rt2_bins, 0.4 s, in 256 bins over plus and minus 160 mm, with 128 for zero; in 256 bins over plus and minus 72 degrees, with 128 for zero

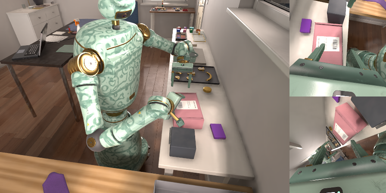R 459 -87 188, 9 85 -52, -28 -48 -83, 80. L 408 106 171, 19 -61 -77, -96 -27 -3, 80. Base. Camera 644 -722 713, -39 70 -59, 88 48 -1

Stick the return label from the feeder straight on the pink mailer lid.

0 128 128 128 128 128 128 69 118 150 153 128 128 128 71 128 128 128
